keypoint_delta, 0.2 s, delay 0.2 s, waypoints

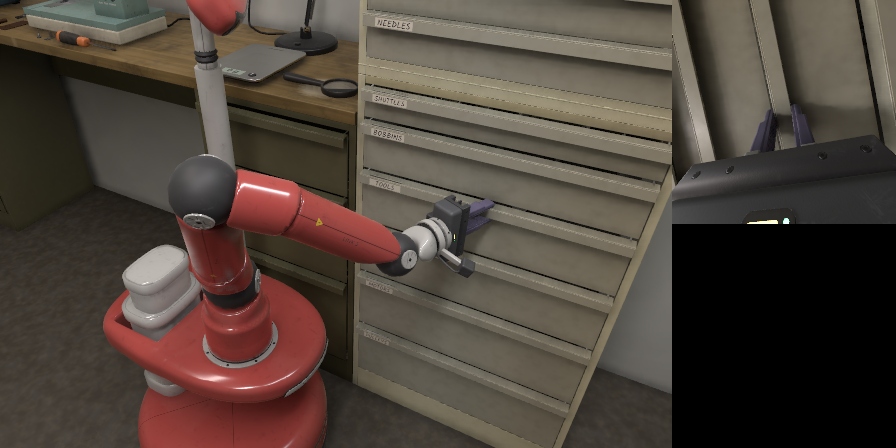R 282 577 835, 82 0 57, 0 100 0, 22. Camera 1301, 0 59 81, 100 1 0

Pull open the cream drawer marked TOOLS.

R493501488500523500500479500
